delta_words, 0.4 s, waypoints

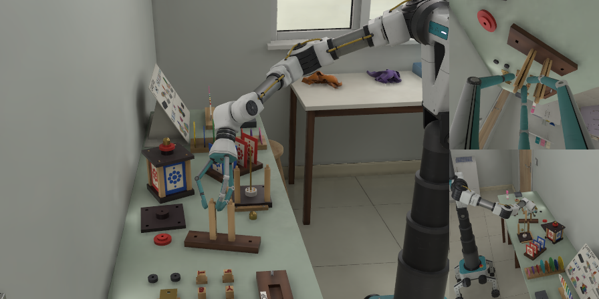R -45 745 1298, -15 70 -70, 98 0 -20, 25, tips 0 -31 199, 11 7 199, -11 6 199. Base. Camera 872, -1 40 92, 100 3 0

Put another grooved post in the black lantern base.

R left 1 down 3 near 4 tipaway 0 close 4t500502501i498499501m502499501 B500500500
